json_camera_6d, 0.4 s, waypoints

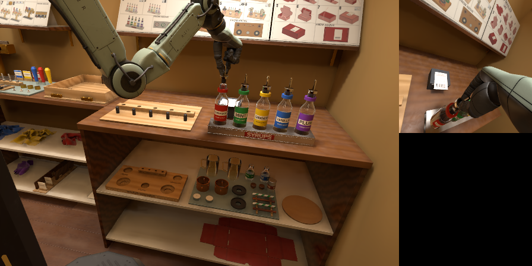R 98 -246 890, 0 88 48, 77 -30 56, 0, tips 20 45 148, 22 67 150, 8 54 76, -13 52 67. Base. Camera 439, 4 -89 -45
{"arm": {"position": [0.098, -0.246, 0.890], "rotation": [-0.638, -0.370, 0.676, 0.770, -0.304, 0.561], "gripper": 0.000, "thumb": [0.020, 0.045, 0.148], "index": [0.022, 0.067, 0.150], "middle": [0.008, 0.054, 0.076], "ring": [-0.013, 0.052, 0.067]}, "base": [0.000, 0.000, 0.000]}

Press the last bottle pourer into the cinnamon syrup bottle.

{"arm": {"position": [0.098, -0.237, 0.895], "rotation": [-0.638, -0.370, 0.676, 0.770, -0.305, 0.560], "gripper": 0.000, "thumb": [0.022, 0.058, 0.144], "index": [0.024, 0.055, 0.146], "middle": [0.008, 0.054, 0.076], "ring": [-0.013, 0.052, 0.067]}, "base": [0.000, 0.000, 0.000]}
